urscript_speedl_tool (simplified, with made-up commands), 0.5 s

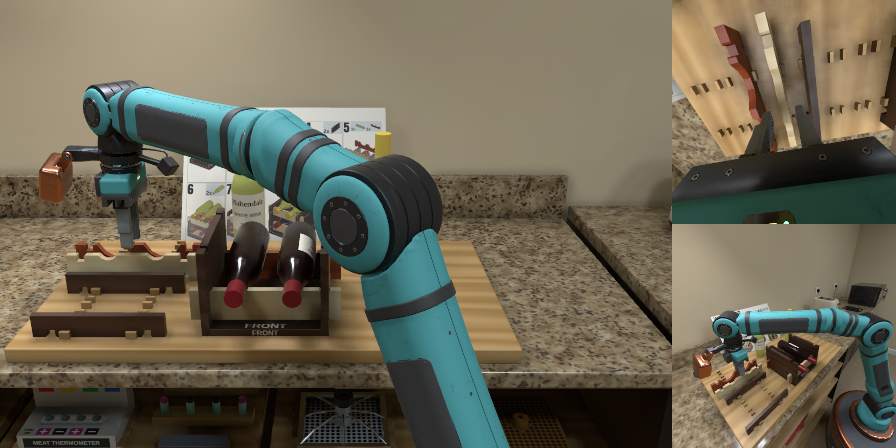R -356 452 1122, 0 100 0, 0 0 -100, 32. Camera 1450, 0 36 93, 100 0 0

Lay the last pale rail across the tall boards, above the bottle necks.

speedl(in_tool([0.001, -0.001, -0.001, 0.00, 0.01, 0.00]), a=5)
rq_move(182)
